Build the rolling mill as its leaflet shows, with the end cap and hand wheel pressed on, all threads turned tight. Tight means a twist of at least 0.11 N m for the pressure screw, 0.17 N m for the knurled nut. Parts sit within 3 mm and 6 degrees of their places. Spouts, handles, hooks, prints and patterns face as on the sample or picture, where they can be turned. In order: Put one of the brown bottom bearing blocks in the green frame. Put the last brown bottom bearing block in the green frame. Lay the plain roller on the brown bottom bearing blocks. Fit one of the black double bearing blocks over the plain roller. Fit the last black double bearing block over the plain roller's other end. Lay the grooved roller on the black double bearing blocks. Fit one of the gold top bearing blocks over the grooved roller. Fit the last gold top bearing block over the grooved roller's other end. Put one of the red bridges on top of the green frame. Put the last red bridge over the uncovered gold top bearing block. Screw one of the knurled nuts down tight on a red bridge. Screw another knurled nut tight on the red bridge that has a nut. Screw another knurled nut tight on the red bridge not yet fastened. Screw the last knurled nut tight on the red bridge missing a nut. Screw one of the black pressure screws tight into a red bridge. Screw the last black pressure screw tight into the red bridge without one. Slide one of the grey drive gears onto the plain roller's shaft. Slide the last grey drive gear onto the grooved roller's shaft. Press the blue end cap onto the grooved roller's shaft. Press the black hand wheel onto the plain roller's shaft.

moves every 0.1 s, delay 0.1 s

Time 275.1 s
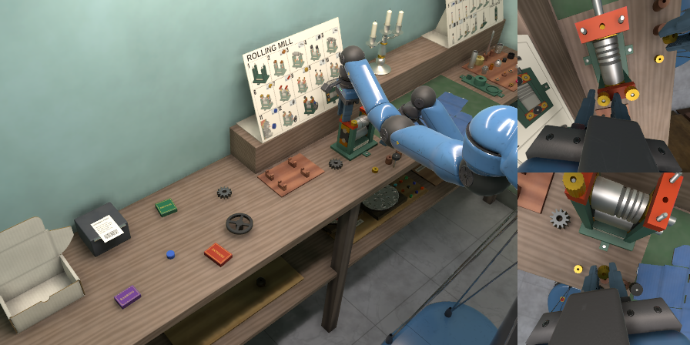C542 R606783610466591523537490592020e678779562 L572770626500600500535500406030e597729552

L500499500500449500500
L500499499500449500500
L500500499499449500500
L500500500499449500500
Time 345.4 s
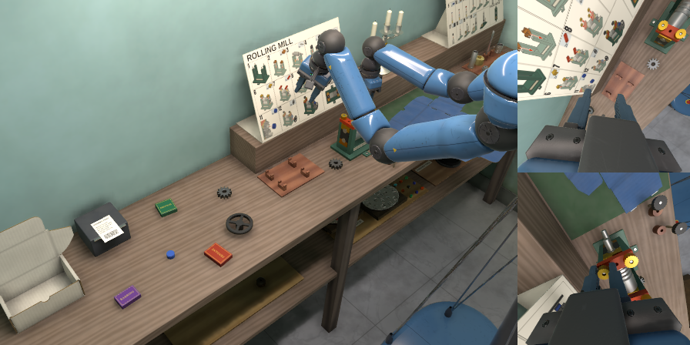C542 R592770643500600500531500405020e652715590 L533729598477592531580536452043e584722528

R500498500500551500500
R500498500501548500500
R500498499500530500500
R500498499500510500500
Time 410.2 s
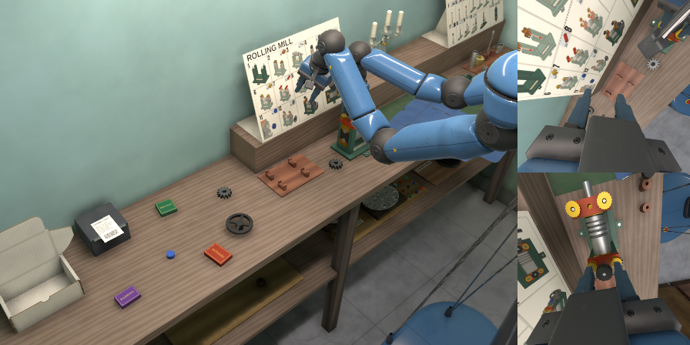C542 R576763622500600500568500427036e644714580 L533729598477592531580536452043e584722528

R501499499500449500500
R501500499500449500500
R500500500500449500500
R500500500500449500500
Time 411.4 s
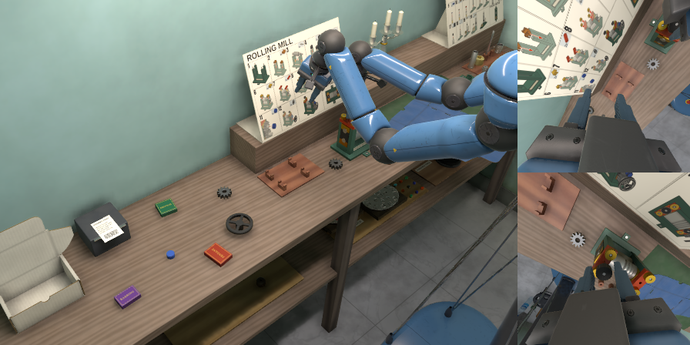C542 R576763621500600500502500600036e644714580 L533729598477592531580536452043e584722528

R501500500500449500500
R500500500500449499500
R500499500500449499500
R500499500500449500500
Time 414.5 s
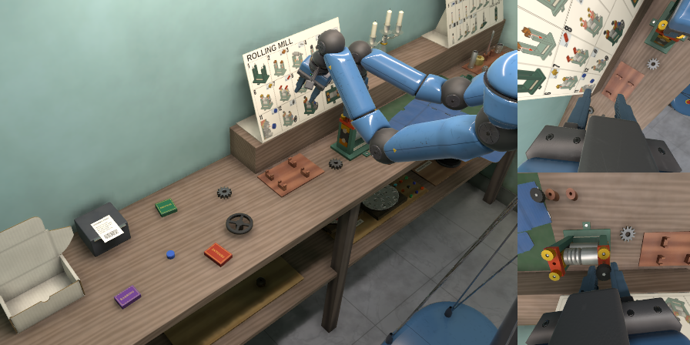C542 R576763621500600500434500425025e644714580 L533729598477592531580536452043e584722528

R500500500500533500500
R500500500500547500504
R500500500500552500500
R501499500500552500500
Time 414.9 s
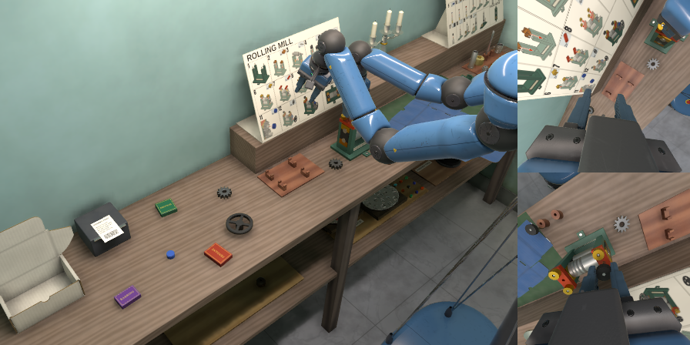C542 R576763621500600500405500469025e644714580 L533729598477592531580536452043e584722528

R501499500500552500500
R500499500500552500500
R500499500500552500500
R500499500501552500500
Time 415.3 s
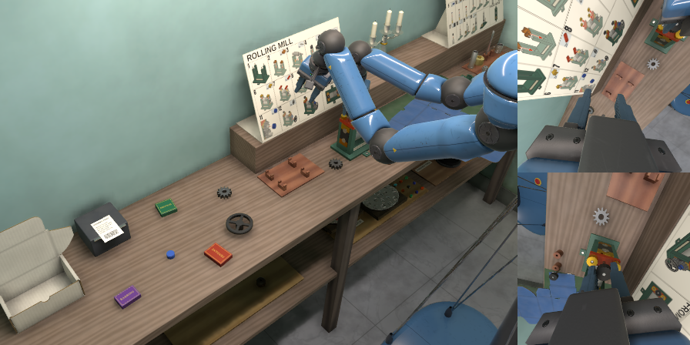C542 R576763621500600500412500547025e644714580 L533729598477592531580536452043e584722528

R500499500501552500500
R500499500500552500500
R500499500500552500500
R501499500501552500500
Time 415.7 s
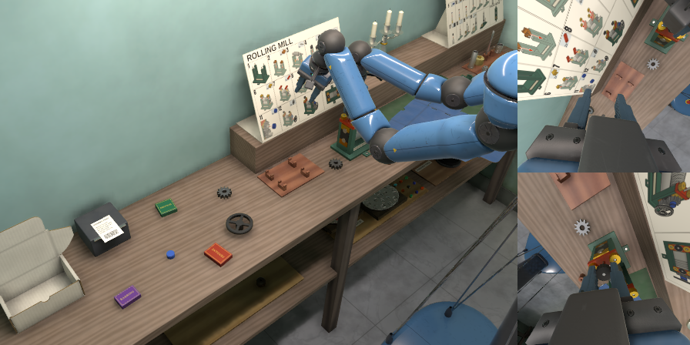C542 R576763621500600500472500596025e644714580 L533729598477592531580536452043e584722528

R500499500501552500500
R500499500500552500500
R500499500501552500500
R500499500501552500500
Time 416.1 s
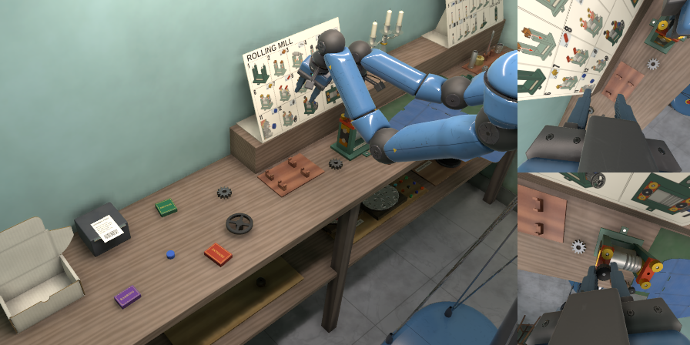C542 R576763621500600500549500587025e644714580 L533729598477592531580536452043e584722528

R500499500500552500500
R501499500500541500504
R501499500500521500504
hold
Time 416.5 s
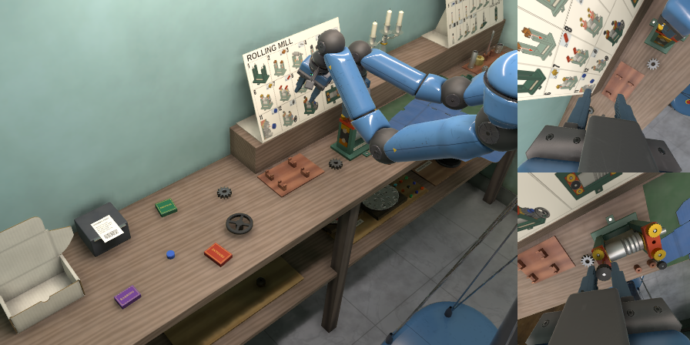C542 R576763622500600500592500540027e644714580 L533729598477592531580536452043e584722528

hold
hold
hold
R500499500500515500500
R500499500501527500500
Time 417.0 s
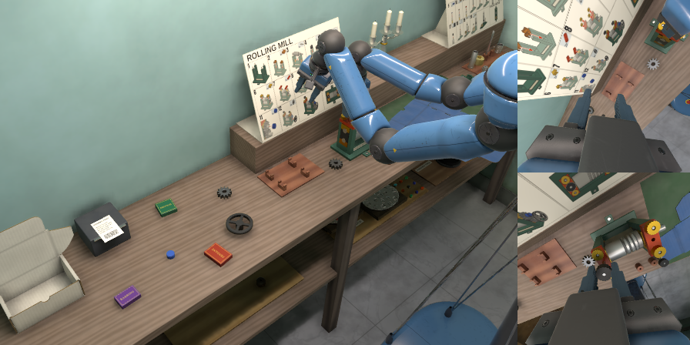C542 R576763622500600500593500536027e644714580 L533729598477592531580536452043e584722528

R501499499501519500500
R501500499500506500500
R501500499500501500504
hold
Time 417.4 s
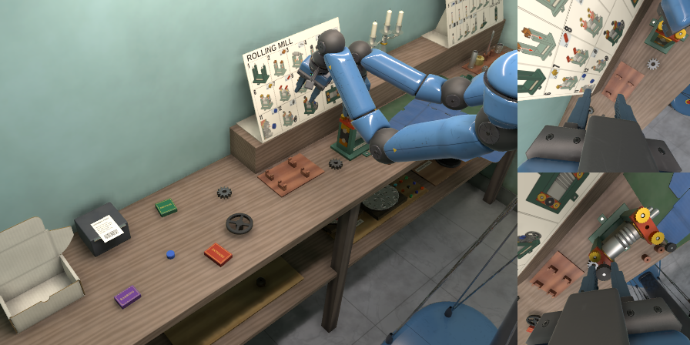C542 R576763622500600501599500513026e644714580 L533729598477592531580536452043e584722528

hold
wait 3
R500500499499500500522
hold
R501500500500499500500
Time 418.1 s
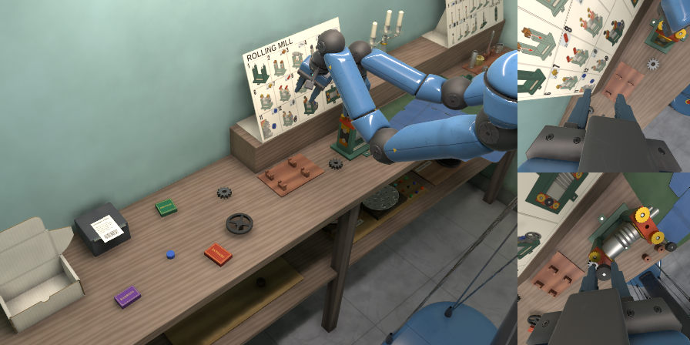C542 R576763622500600500599500512025e644714580 L533729598477592531580536452043e584722528

hold
R500499500
hold
R500497500
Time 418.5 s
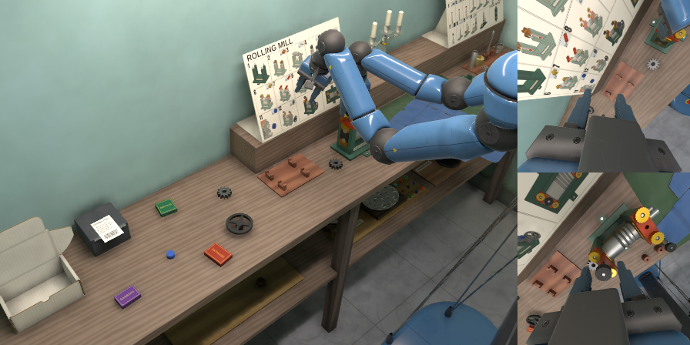C542 R576763622500600500599500513047e644714580 L533729598477592531580536452043e584722528

R500495500
R501490500
R504484500500499500500
R507480500501496501500
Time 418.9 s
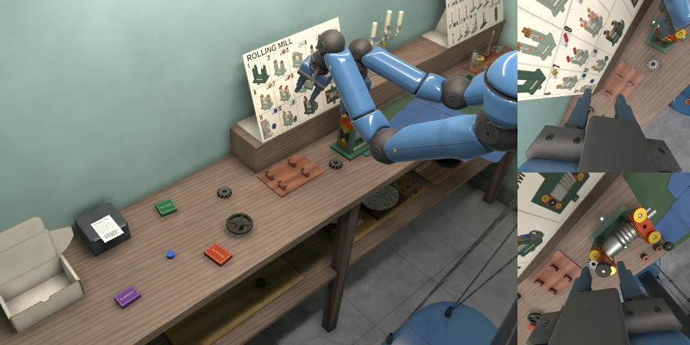C542 R576760622500600500599500513047e644714580 L533729598477592531580536452043e584722528

R511480500503493503500
R516484500504491505500
R519489500506489507500
R520491501507487508500
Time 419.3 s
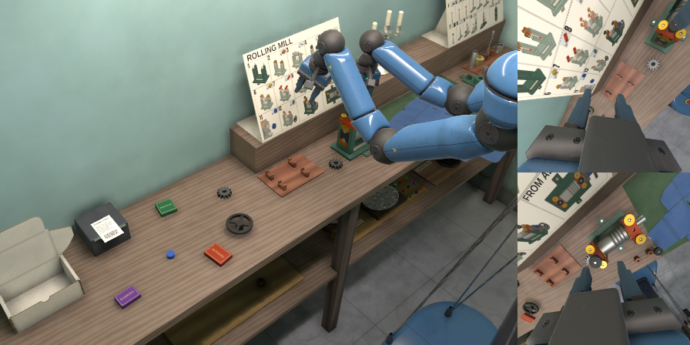C542 R582752622494600505597505525047e648720579 L533729598477592531580536452043e584722528

R520492501508487508500
R521493500509487507500
R524494500509486505500
R526496500508485504500
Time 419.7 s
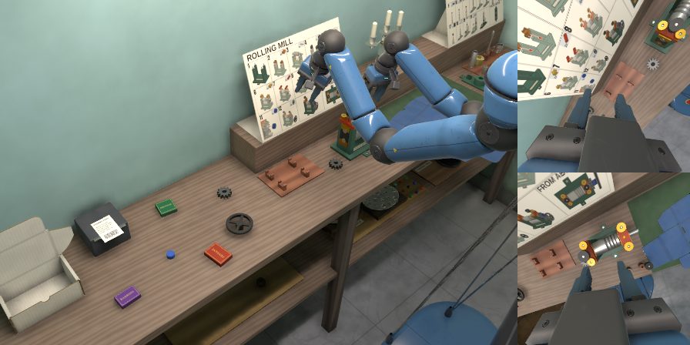C542 R591749622480597515588511545047e659731575 L533729598477592531580536452043e584722528

R527498500508485502500
R527501500508485500500
R526506499507485498500
R523512499505485496500
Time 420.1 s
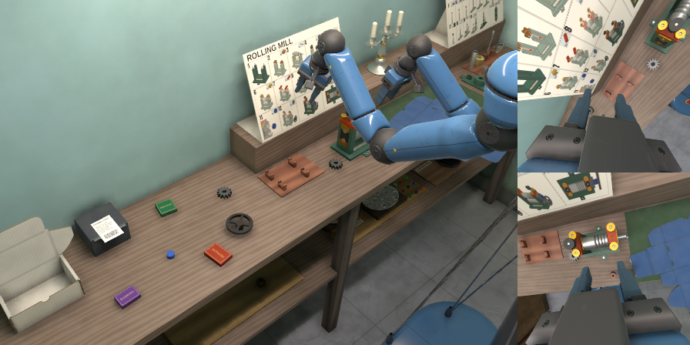C542 R603748622473594521575507566047e669740571 L533729598477592531580536452043e584722528

R519518499502485493500
R516523498500485492500
R515526498499485491500
R515527498499485491500
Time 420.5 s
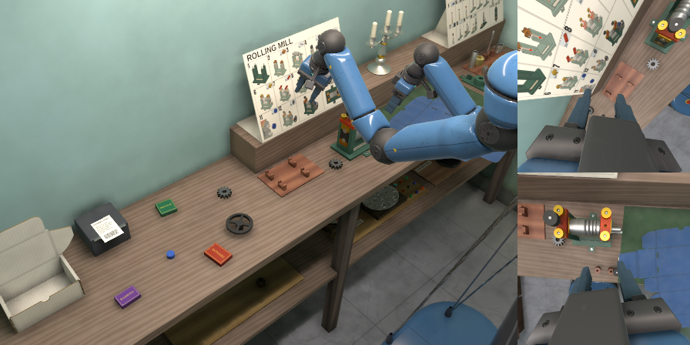C542 R612757621478596518557498582047e676744568 L533729598477592531580536452043e584722528

R514526498498485491500
R514526498497485491500
R514525498497485491500
R514525498497485492500
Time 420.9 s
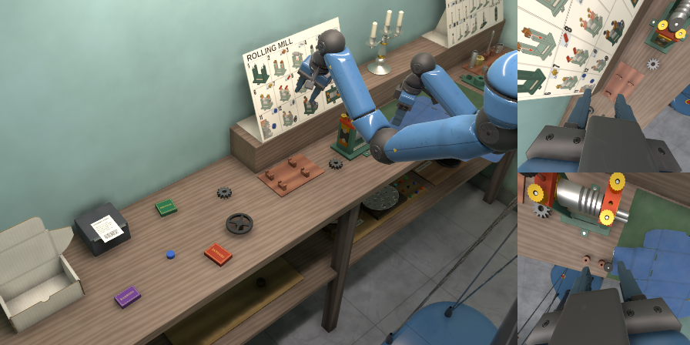C542 R618769621488599511536494593047e679745567 L533729598477592531580536452043e584722528

R514525498496485493500
R514524498495485493500
R512522498496487494500
R509517498497490496500
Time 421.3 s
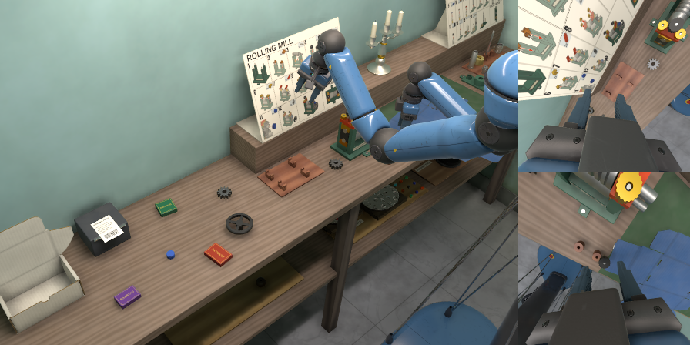C542 R624780620497600502513498599047e681746566 L533729598477592531580536452043e584722528

R506511499498493498500
R504505500500496499500
hold
R500500499500500500500
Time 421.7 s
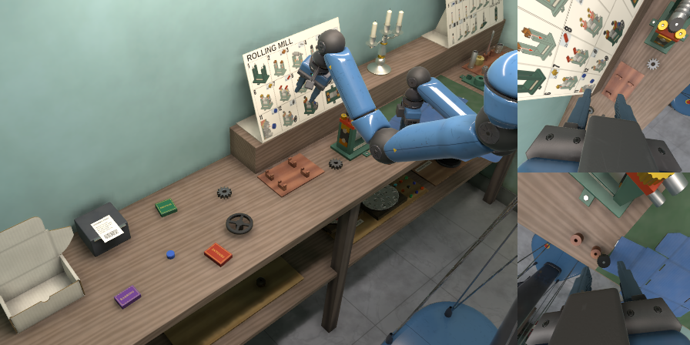C542 R626785619501600500503500600047e682746566 L533729598477592531580536452043e584722528

hold
hold
R500502500
R500507500
R500513500
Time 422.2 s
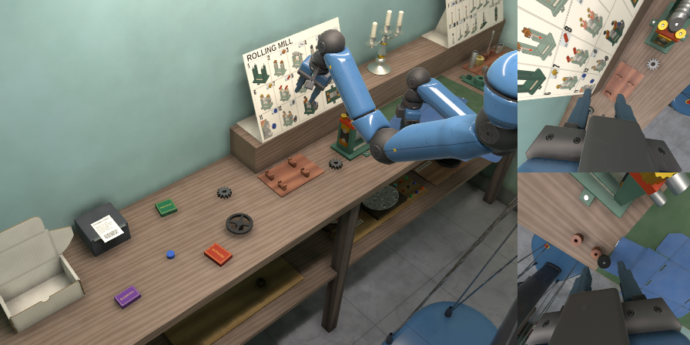C542 R626786619500600500504500600047e682746566 L533729598477592531580536452043e584722528

R499517500
R500518500
R500515500
R500510500
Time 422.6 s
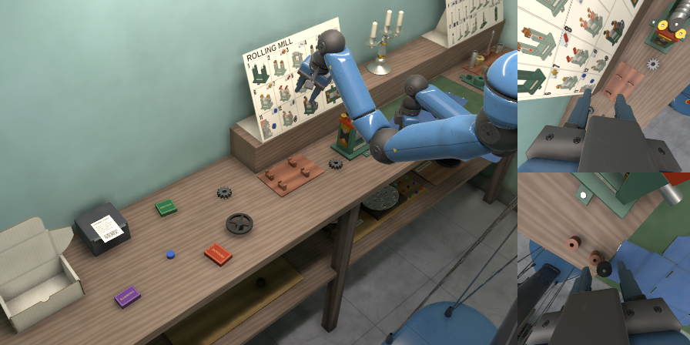C542 R626793619501600500504500600047e683747565 L533729598477592531580536452043e584722528

R500505499
R500502499
hold
hold
